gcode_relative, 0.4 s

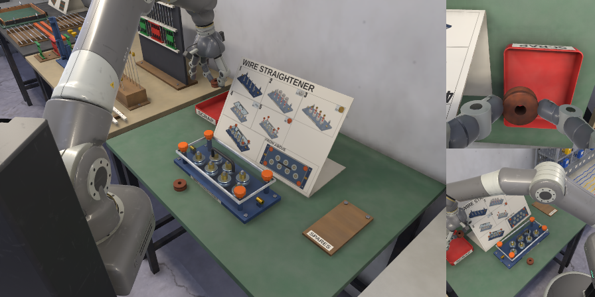R 786 -124 180, 11 -10 -99, 66 75 -1, 34, tips 0 -30 175, 30 95 176, 0 27 177, -30 94 176. Base. Camera -335 -333 725, 79 14 -60, 14 -99 -4

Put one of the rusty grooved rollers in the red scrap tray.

G91 G1 X62.4 Y-7.1 Z-48.0 A-2.2 B-2.8 C-0.1 S19.2
